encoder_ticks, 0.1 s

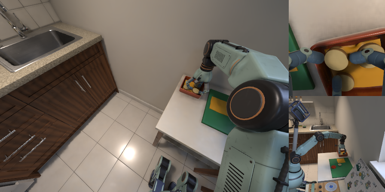R joints -18 36 59 -9 81 -27, 564 154 33, -11 -12 -99, 68 71 -16, 48, tips 0 -32 133, 27 16 133, -28 16 133. Torso joints 80. Base. Camera 66 246 514, 49 29 -82, 50 -86 0
1844,2452,2716,1950,2975,1746,48,0,-32,133,27,16,133,-28,16,133,80,0,0,2048

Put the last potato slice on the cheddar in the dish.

1845,2434,2721,1953,2977,1743,48,0,-32,133,27,16,133,-28,16,132,80,0,0,2048
